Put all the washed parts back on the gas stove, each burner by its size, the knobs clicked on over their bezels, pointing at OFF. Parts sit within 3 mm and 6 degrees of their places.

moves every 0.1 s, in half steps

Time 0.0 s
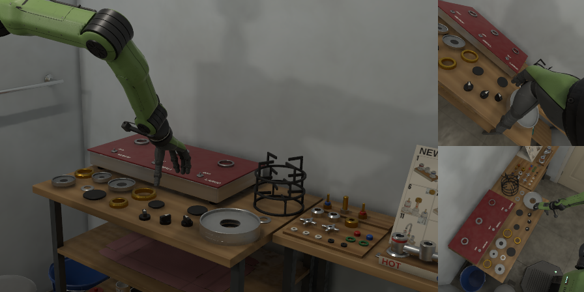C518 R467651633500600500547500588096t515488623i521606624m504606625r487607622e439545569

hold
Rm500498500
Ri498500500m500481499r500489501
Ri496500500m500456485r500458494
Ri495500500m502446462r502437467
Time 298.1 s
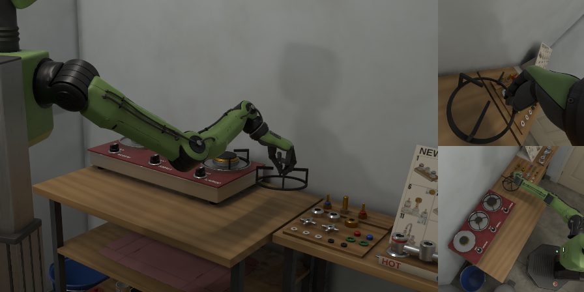C518 R553660674514599498599486492000t516541623i524555625m507555625r490542556e481626615

R489416447500538500500
R489428445500538500500
R489440449500534500500
R490452459500528500500
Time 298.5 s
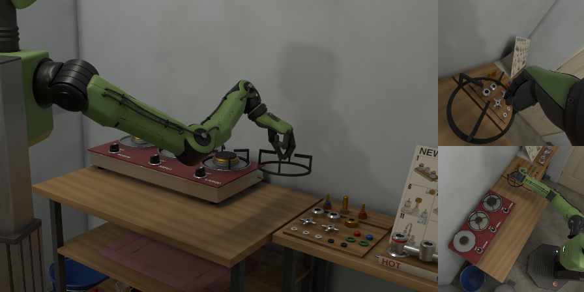C518 R550642662513599495592486464000t516541623i524555625m507555625r490542556e485621612

R493466471500520500500
R494480482500512500500
R497490492
hold
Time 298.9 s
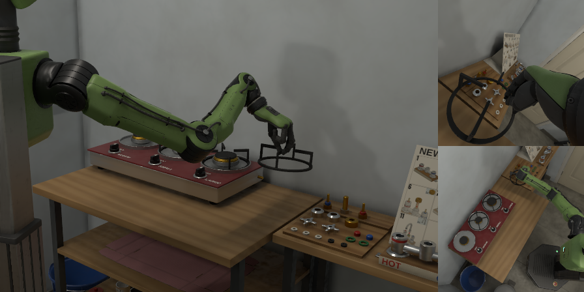C518 R549638658512599493588486455000t516541623i524555625m507555625r490542556e487619611

hold
hold
B500500502
B500500508
B500500518
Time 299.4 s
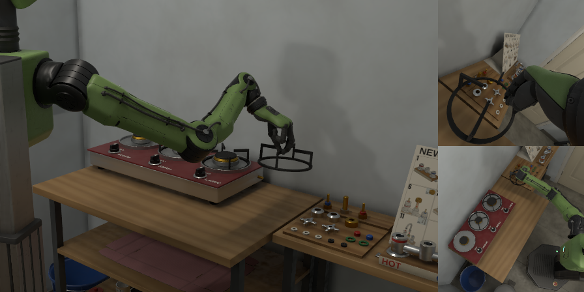C518 R549638659512599493589486456000t516541623i524555625m507555625r490542556e486619612

B500500529
R496498504 B500500538
Rt510549461i492469481r500501499 B500500546
B500500554
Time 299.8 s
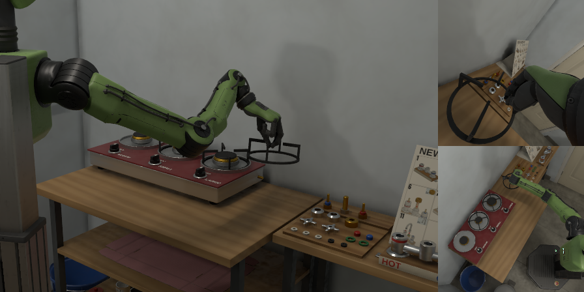C518 R542638674512599494592486464000t516541623i524555625m507555625r490542556e483619624

B500500562
R496496502 B500500568
B500500574
B500500578
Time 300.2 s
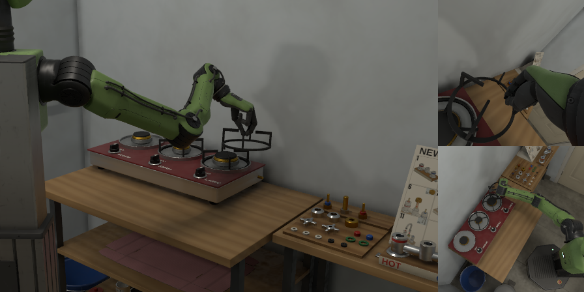C518 R520638709513599497598486484000t516541623i524555625m507555625r490543555e475619646

B500500582
B500500583
B500500585
B500500585
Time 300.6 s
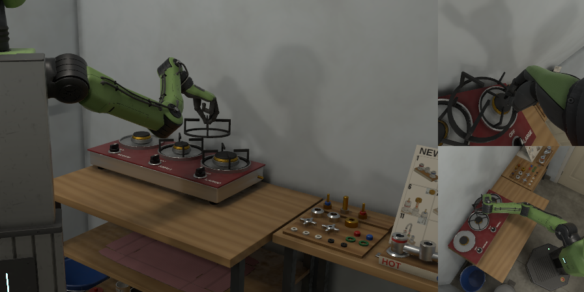C518 R492638739514599500599486505000t516541623i524555625m507555625r490543555e458619670

B500500584
B500500581
B500500577
B500500573
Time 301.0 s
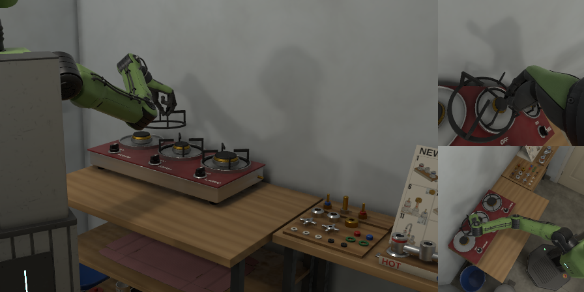C518 R448638766513599503594486531000t516541623i524555625m507555625r490543555e437619689

B500500567
B500500561
B500500553
B500500545
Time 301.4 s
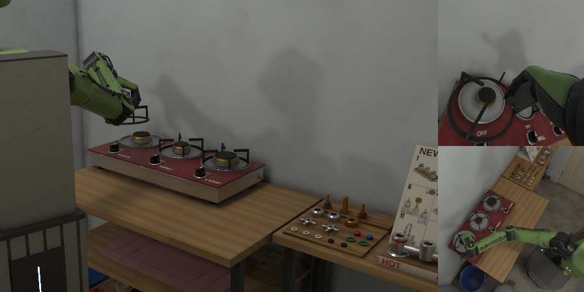C518 R415638778512599506587486547000t516541623i524555625m507555625r490543555e418619700

R500496500 B500500536
B500500527
R502498500 B500500518
R502498500
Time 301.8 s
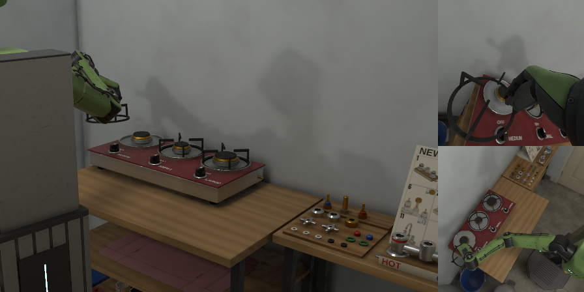C518 R399638781512599507583486554000t516541623i524555625m507555625r490543555e408619704

hold
hold
R512502499500506500500 B500500500
R526506499500514500500t508549462
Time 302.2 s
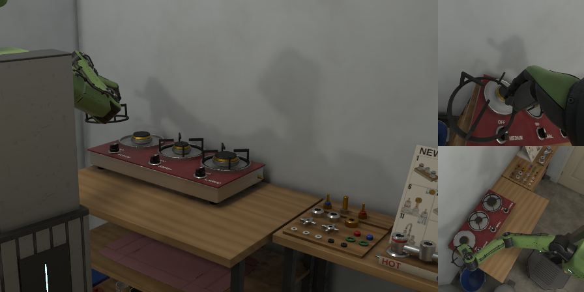C518 R399638782512599507583486554000t516541623i524555625m507555625r490543555e408619704

R544512502500522500500
R559516502502528500500
R573522503502534500500
R581524504502536500500
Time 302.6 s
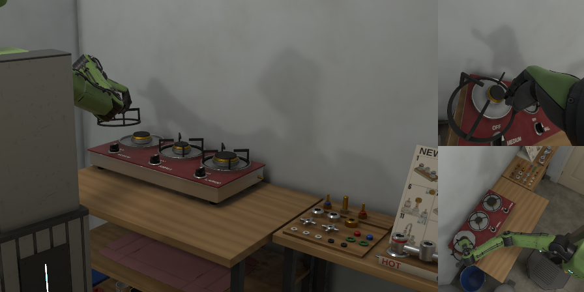C518 R411642782513599504592486536000t516541623i524555625m507555625r490543555e410617704

R579522504502534502500
R573520503502528500500
R556516501502520500500
R538510500502512500500
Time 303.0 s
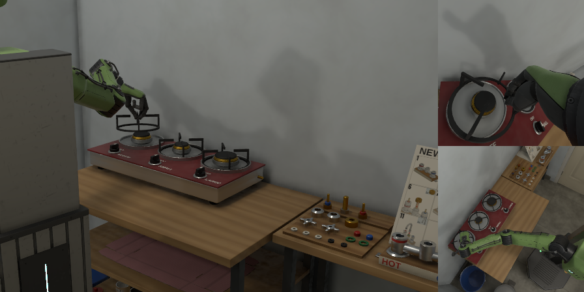C518 R426647783514599502598486517000t516541623i524555625m507554625r490543555e412614705

R518502500502506500500
hold
hold
hold
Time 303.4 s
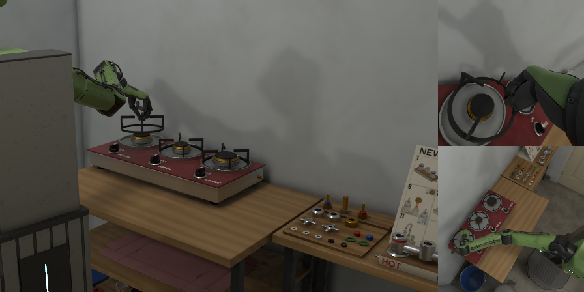C518 R428648783514599502598486514000t516541623i524555625m507555625r490543555e412613705

hold
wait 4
R498496498
hold
hold
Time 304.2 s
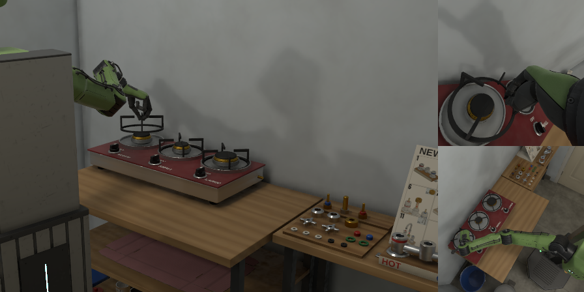C518 R428648783514599502598486514000t516541623i524555625m507555625r490543555e412613705

R498498500
hold
R498500500
R498514502500498500500
R496532504500496500500
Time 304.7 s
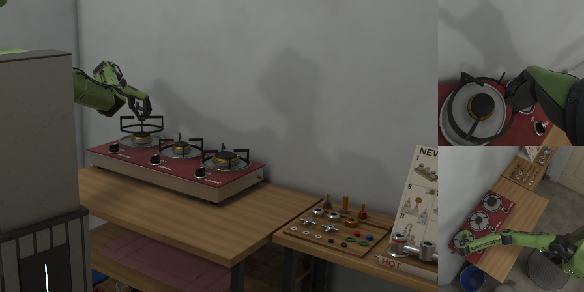C518 R428649783514599502598486514000t516541623i524555625m507555625r490543555e412614705

R496550504500494500500
R498556502
R500548498
R500534496t505540476i494475487m498479487
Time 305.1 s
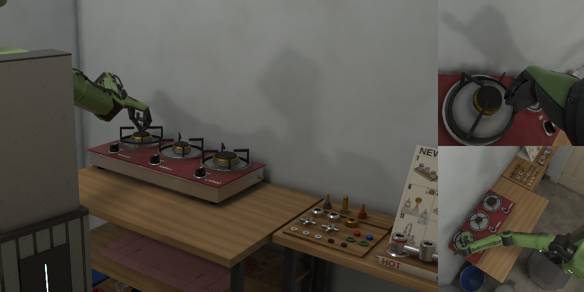C518 R428659783513599502598486517000t516541623i524555625m507555625r490543555e410617704

R500516496t501515494i498491496m499492496
R500506498t500499500i500501500m500501500
Rt500498500i500502500m500502500
Rt500498500i500503500m500503500
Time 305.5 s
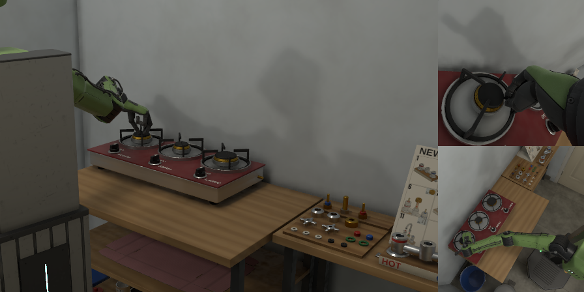C518 R428662783514599503598486517003t516538624i524556626m506556625r490543555e410618703

Rt500497500i500504500m500504500
Rt500491500i500509500m500508500r500498504
Ri500507500r500497506
Rt499494500r500498508
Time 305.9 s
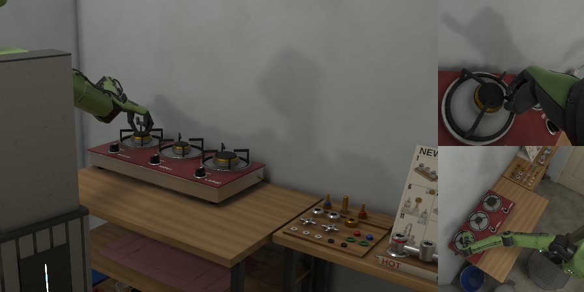C518 R428662783514599502598486517019t516530624i524565626m506564625r490541559e410618703

hold
Rr500500504
R498496500
R498480500500502500500
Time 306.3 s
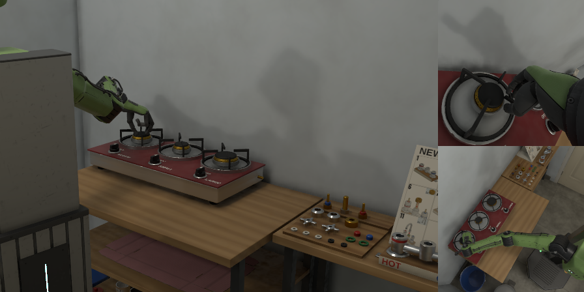C518 R428662783513599502598486517022t515528624i524566626m506565625r490540565e410618704

R500460500r500500501
R500436498498502498500
R497418494498498496500t500496500i500504500m500505500
R493412487493490491500t500491500i500509500m500509500
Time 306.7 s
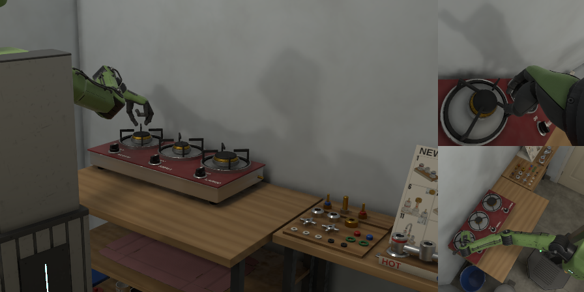C518 R428650783515599501597485517024t515527624i524567626m506567625r490540566e412614705

R490418477489480487500
R490440475487478485500
R490460477488480485500
R492476483491484489500
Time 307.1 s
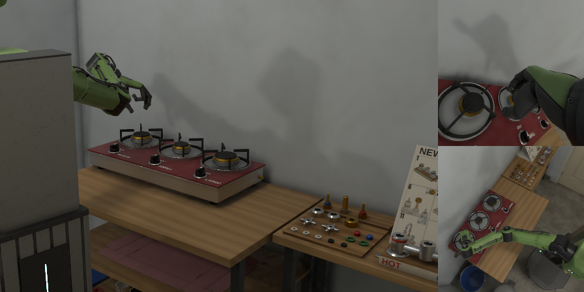C518 R426637778525597497592478532040t515520624i524574626m506574625r490540566e417612704

R493486489493488491500
R497494492
hold
hold
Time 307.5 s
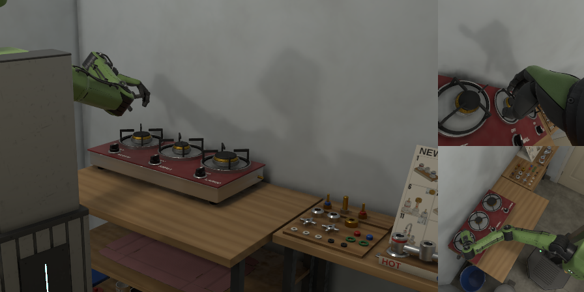C518 R425635776529596495589475537040t515519624i524574626m506574625r490540566e419612703

hold
hold
hold
hold
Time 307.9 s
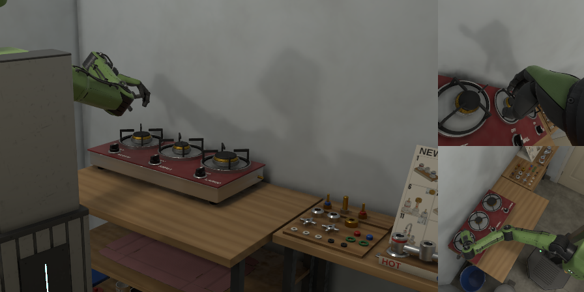C518 R425635776529596495589475537040t515519624i524574626m506574625r490540566e419612703

hold
hold
hold
hold
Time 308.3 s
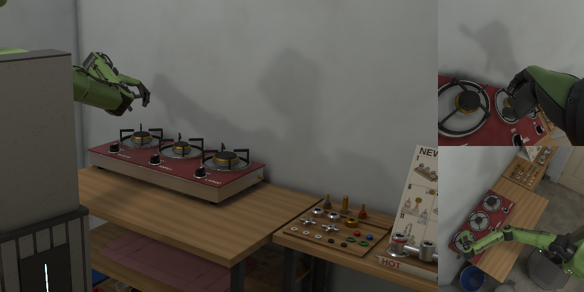C518 R425635776529596495589475537040t515519624i524574626m506574625r490540566e419612703

done
